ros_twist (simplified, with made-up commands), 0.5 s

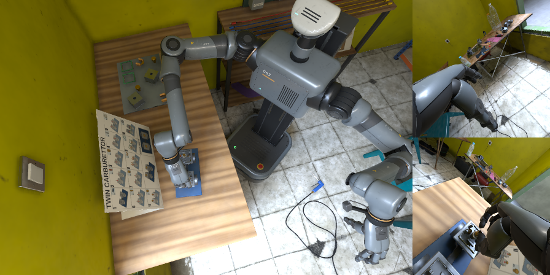R 633 -81 118, 0 0 -100, 49 87 0, 3, tips 17 33 108, 25 60 109, 6 44 75, -13 40 67. L 424 509 238, 1 0 -100, -64 -77 0, 96, tips 17 13 122, 29 -106 123, 6 -107 125, -18 -107 121. Base. Camera 710 148 1064, -27 -28 -92, -65 76 -3

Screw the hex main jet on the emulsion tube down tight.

right_twist: {linear: {x: -0.002, y: 0.000, z: -0.003}, angular: {x: 0.00, y: 0.00, z: -0.01}}
right_gripper: {position: 0.000}
right_thumb: {thumb_x: 0.001, thumb_y: 0.006, thumb_z: 0.000}
right_index: {index_x: 0.000, index_y: -0.010, index_z: 0.000}
right_middle: {middle_x: 0.000, middle_y: 0.000, middle_z: 0.000}
right_ring: {ring_x: 0.000, ring_y: 0.000, ring_z: 0.000}
left_twist: {linear: {x: 0.000, y: 0.000, z: 0.000}, angular: {x: 0.00, y: 0.00, z: 0.00}}
left_gripper: {position: 0.096}
left_thumb: {thumb_x: 0.000, thumb_y: 0.000, thumb_z: 0.000}
left_index: {index_x: 0.000, index_y: 0.000, index_z: 0.000}
left_middle: {middle_x: 0.000, middle_y: 0.000, middle_z: 0.000}
left_ring: {ring_x: 0.000, ring_y: 0.000, ring_z: 0.000}
cmd_vel: {linear: {x: 0.000, y: 0.000}, angular: {z: 0.000}}
